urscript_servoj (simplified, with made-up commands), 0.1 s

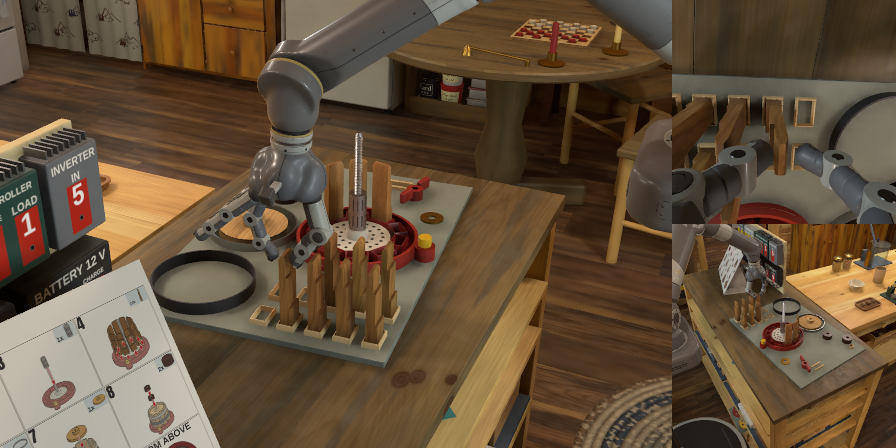R joints -51 51 -28 79 8 61 -3, 628 355 146, 8 0 -100, 99 8 8, 17, tips 0 -21 175, 30 125 157, 0 19 178, -30 125 157. Torso joints 841. Base. Camera 78 1393 806, 36 -81 -46, -91 -41 1
servoj([-0.8869, 0.8851, -0.4948, 1.3869, 0.1471, 1.0578, -0.0575])
rq_move(227)
set_thumb([0.000, -0.021, 0.175])
set_index([0.030, 0.125, 0.157])
set_middle([0.000, 0.019, 0.178])
set_ring([-0.030, 0.125, 0.157])
set_torso([0.841])
set_base([0.000, 0.000, 0.0000])

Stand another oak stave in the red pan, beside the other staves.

servoj([-0.8858, 0.8863, -0.4919, 1.3929, 0.1522, 1.0467, -0.0570])
rq_move(239)
set_thumb([0.000, -0.017, 0.176])
set_middle([0.000, 0.016, 0.178])
set_base([0.000, 0.000, -0.0005])
